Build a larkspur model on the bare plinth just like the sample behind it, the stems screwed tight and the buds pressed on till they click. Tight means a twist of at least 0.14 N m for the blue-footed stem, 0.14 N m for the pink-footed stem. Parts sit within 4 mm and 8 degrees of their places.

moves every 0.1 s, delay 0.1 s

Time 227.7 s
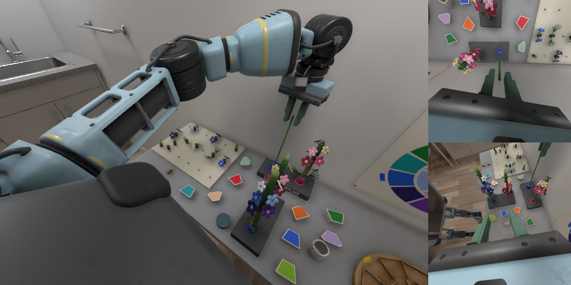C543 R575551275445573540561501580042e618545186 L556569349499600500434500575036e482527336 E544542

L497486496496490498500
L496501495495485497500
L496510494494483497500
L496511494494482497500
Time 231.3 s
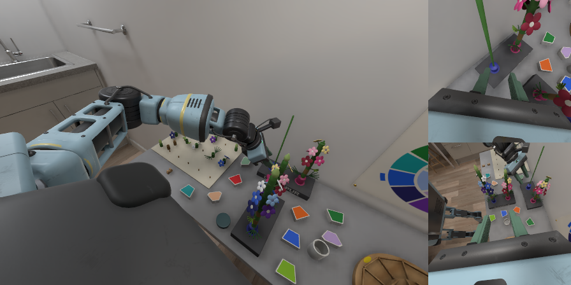C543 R575551275445573541561501580042e618545186 L549611344563577511504510401040e438558345 E544542

L503518505494483497500
L503517505495484497500
L502513504496488498500
L501508502497492498500
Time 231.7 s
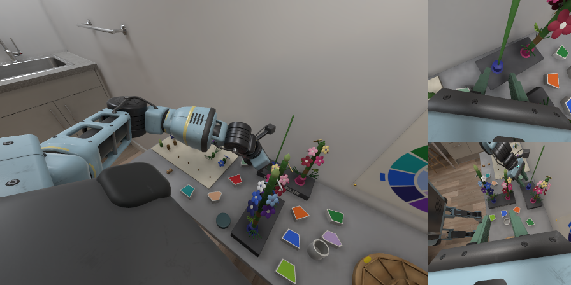C543 R575551275445573540561501580042e618545186 L550618346563575520529502404040e440564344 E544542

L500504501499496499500
hold
hold
L508505503e509499500
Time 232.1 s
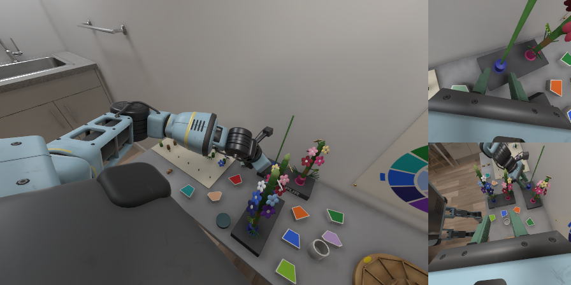C543 R575551275445573540561501580042e618545186 L550620346562575522534500406040e440565344 E544542

L516510506
L517511507
L513510505
L507505503
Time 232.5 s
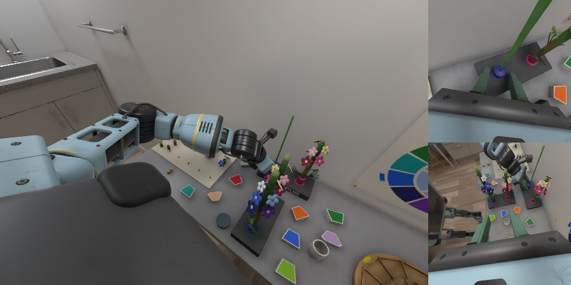C543 R575551275445573540561501580042e618545186 L556624349562575522533500406040e447567343 E544542

hold
L500500500
L500500500500500500460
hold
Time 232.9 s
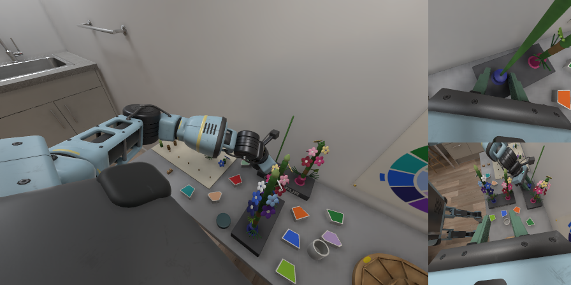C543 R575551275445573540561501580042e618545186 L557625349562575522533500406040e448567343 E544542

hold
hold
hold
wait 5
L500500500500507500500
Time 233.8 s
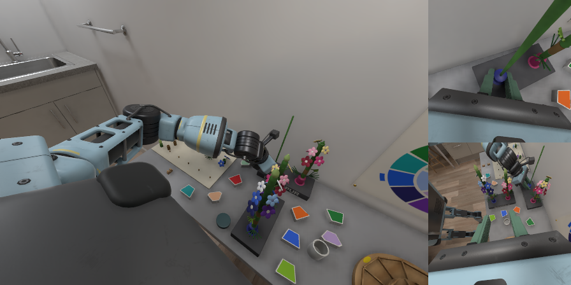C543 R575551275445573540561501580042e618545186 L557625349562575522533500406024e448567343 E544542

L500500500500515500500
L500500500500518500500
L500500500500518500500
L500500500500518500500
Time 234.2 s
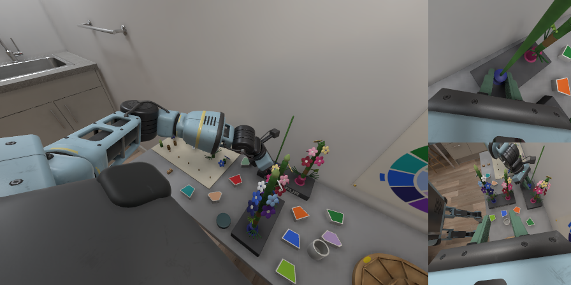C542 R575551275445573541561501580042e618545186 L557625349566575506510499400024e446564344 E544542

L500500500500518500500e503492502
L500500500500519500500
L500500500501519500500
L500500500501519500500
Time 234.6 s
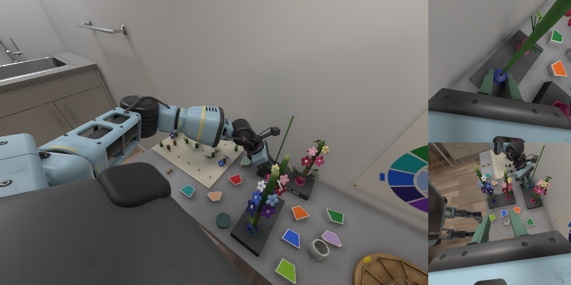C542 R575551275445573541561501580042e618545186 L557625348565575490486499401024e447562345 E544542

L499500500500519500500
L499500500500519500500
L500500500501519500500
L500500500501519500500
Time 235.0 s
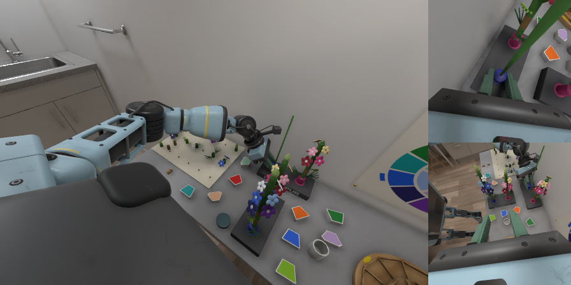C542 R575551275445573541561501580042e618545186 L557625348559575470456499410025e452566343 E544542

L499500500500517500500
L499500500500511500500
hold
L500500500
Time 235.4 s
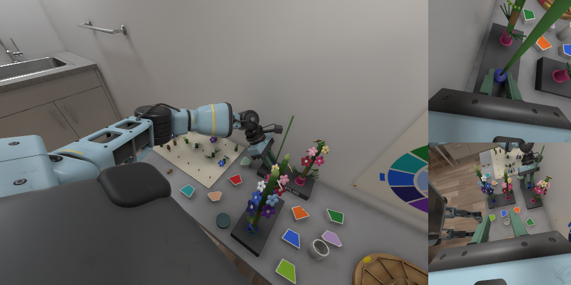C543 R575551275445573540561501580042e618545186 L557625348554575461442499418024e457567342 E544542

hold
L500500500500501500514
hold
hold
hold
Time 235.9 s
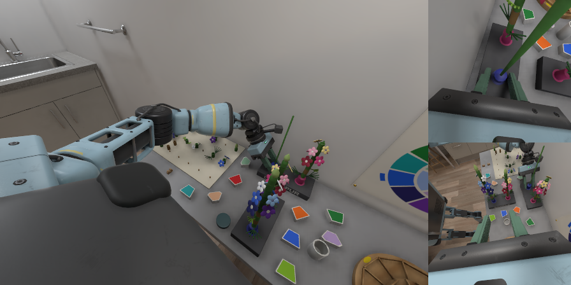C543 R575551275445573540561501580042e618545186 L557625348553575460442499419038e457567342 E544542

hold
L500500500
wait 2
L500500500500493500496
L500500501500486500500
L500500501500484500500
L500500501500484500500
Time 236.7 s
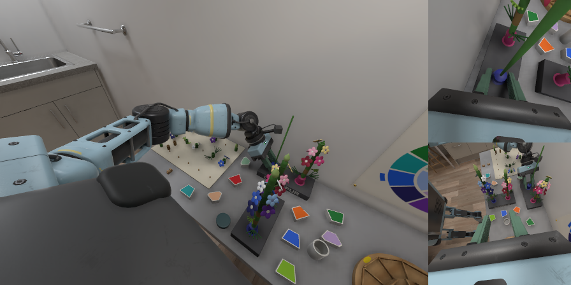C543 R575551275445573540561501580042e618545186 L557625348558575468453499412034e452566343 E544542

L501500501500484500500e489490503
L501500501500484500500
L500500501500483500500
L499500501500483500500
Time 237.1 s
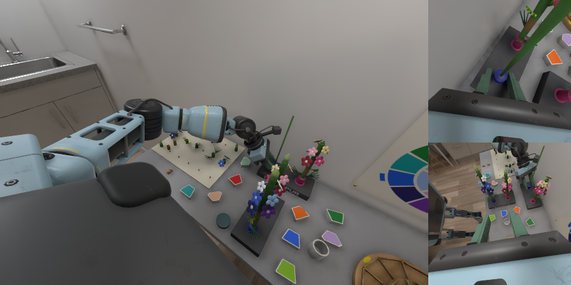C543 R575551275445573540561501580042e618545186 L557625348564575483476499403034e449562344 E544542

L500500501500484500500
L500500501500484500500
L500500500500484500500
L500499501500485500500
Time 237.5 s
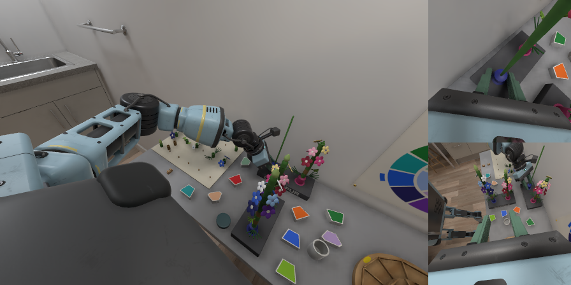C543 R575551275445573540561501580042e618545186 L557625349566575499500499400034e447560345 E544542

L500500501500490500500
hold
hold
L500500500500500500466
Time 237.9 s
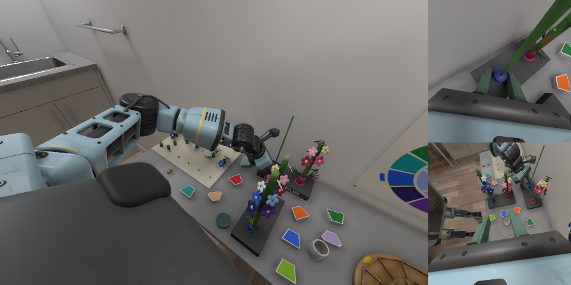C543 R575551275445573540561501580042e618545186 L557625349566575507512500401034e447560345 E544542

hold
hold
hold
hold
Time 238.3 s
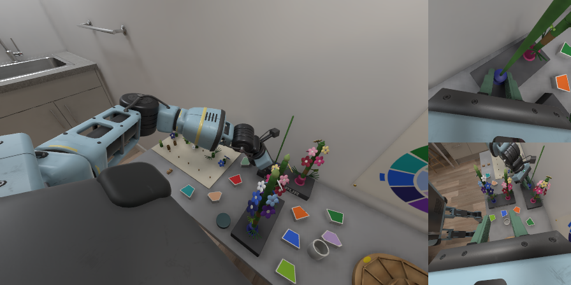C543 R575551275445573540561501580042e618545186 L557625349566575507511500401024e447561345 E544542

hold
L500500500500507500500
L500501500500513500500
L500501500500516500500e503493501
L500501500501517500500
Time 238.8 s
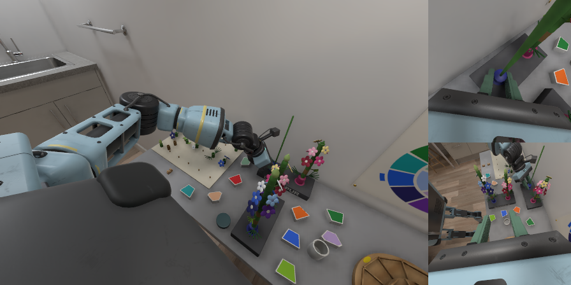C542 R575551275445573541561501580042e618545186 L557625349566575497496499400024e448559345 E544542

L500500500501517500500
L499500500500517500500
L499500500500517500500
L500500500501517500500
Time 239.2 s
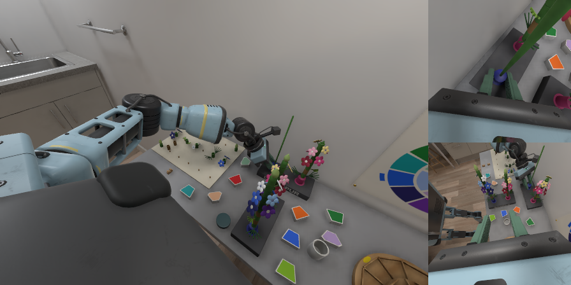C542 R575551275445573540561501580042e618545186 L557625348563575480472499404025e450562345 E544542

L500500500501517500500
L500501500500517500500
L500501500500517500500
L499500500501516500500
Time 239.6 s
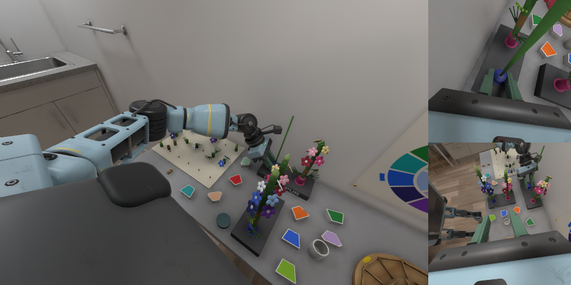C542 R575551275445573541561501580042e618545186 L557625348557575465449499414024e455565343 E544542

L499500500500510500500
L500500500
hold
hold
L500500500500501500514
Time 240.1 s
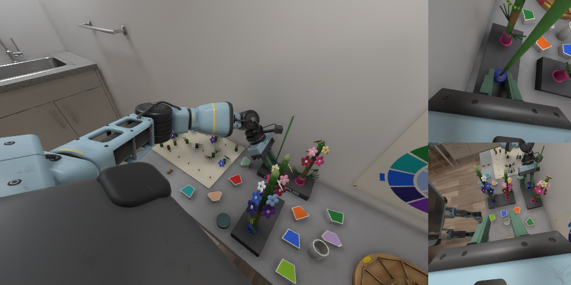C542 R575551275445573541561501580042e618545186 L557625348554575461442499418024e457566343 E544542

hold
hold
hold
hold
hold
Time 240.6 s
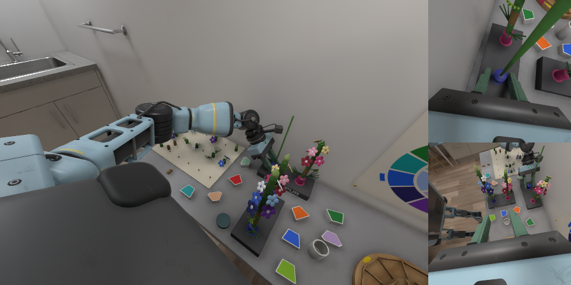C543 R575551275445573540561501580042e618545186 L557625348554575460442499419038e457566343 E544542

L495494503
L489487507500499500487
L482481512500497499500
L477481514500494500500
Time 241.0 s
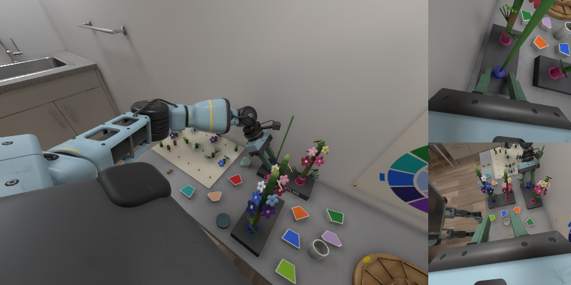C543 R575551275445573540561501580042e618545186 L552620351555574461443499418025e452563344 E544542

L475487513500488500500
L474495510500483500500
L473500509500481500500e460489500
L473500509500481499500e462489498
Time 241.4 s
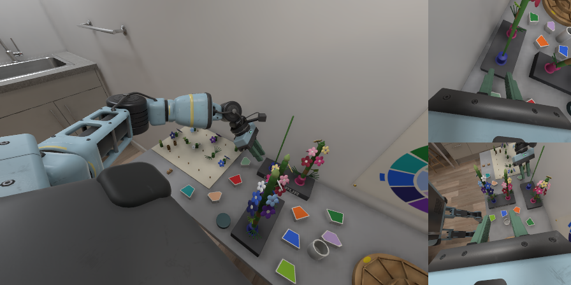C543 R575551275445573540561501580042e618545186 L541617355562575475464499407025e436559345 E544542

L473500509500481499500e465490496
L473499510500481500500
L473500510499481500500
L473500510499481500500
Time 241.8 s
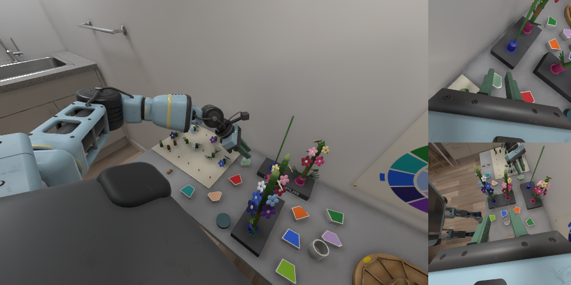C543 R575551275445573541561501580042e618545186 L529617360566574494492499400025e421555342 E544542

L473500510500481500500
L473500509500481500500
L472501509500480500500
L471501510500480500500
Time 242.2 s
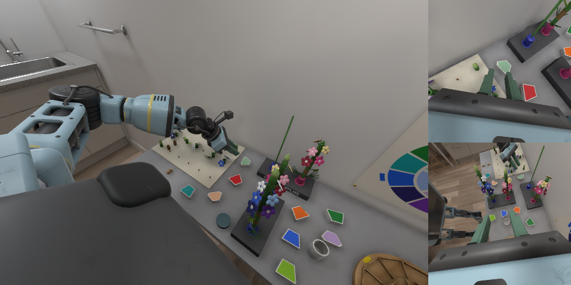C543 R575551275445573540561501580042e618545186 L517617364565574514521500402025e410552338 E544542

L472500510500481499500
L472500510500481499500
L471501509499481500500
L473500509500482500500
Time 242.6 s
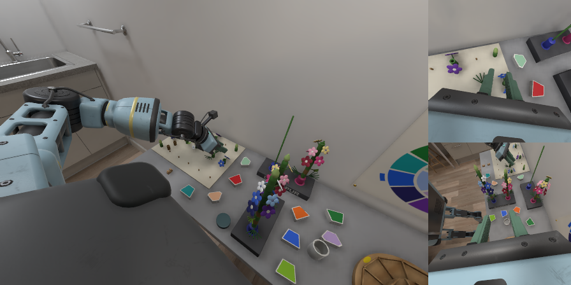C543 R575551275445573540561501580042e618545186 L505617368559574532548500412025e401551334 E544542

L479500507500486500500
L487500505500490500500
L493500503
hold
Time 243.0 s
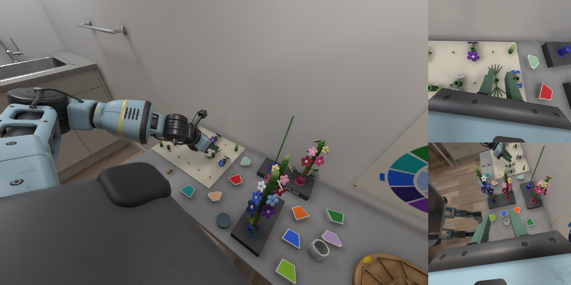C543 R575551275445573540561501580042e618545186 L498616370554574541561500421025e398551332 E544542

hold
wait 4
L501501499
hold
hold
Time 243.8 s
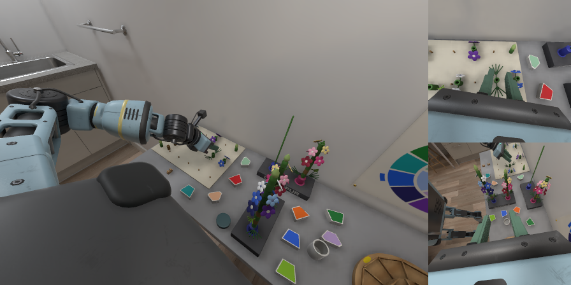C543 R575551275445573540561501580042e618545186 L499617370554574541561500420025e398551332 E544542

hold
L500508500
L500517500
L500520500
L499518500
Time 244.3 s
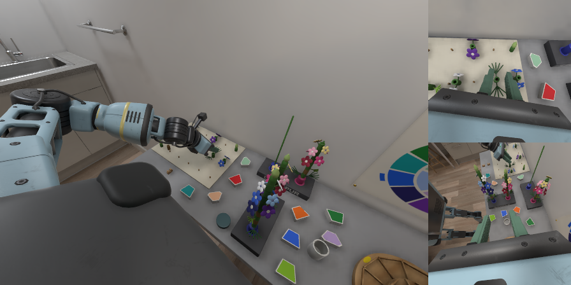C543 R575551275445573540561501580042e618545186 L499621370554574541560500420025e399552332 E544542

L499516500
L500513500
L500507500
L500502500
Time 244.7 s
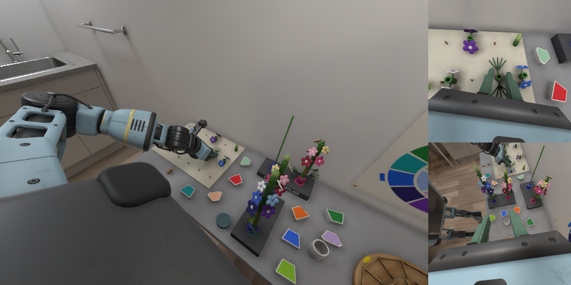C543 R575551275445573540561501580042e618545186 L499628370554574541560500420025e401554333 E544542

hold
hold
L500500500500500500475
hold
hold
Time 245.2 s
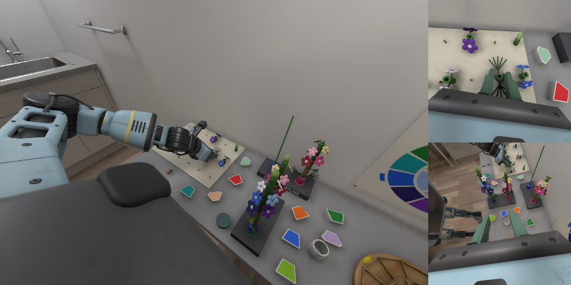C543 R575551275445573540561501580042e618545186 L499628370554574541560500420013e401554333 E544542

hold
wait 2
L500490500
L500478500
L503468499500502500500
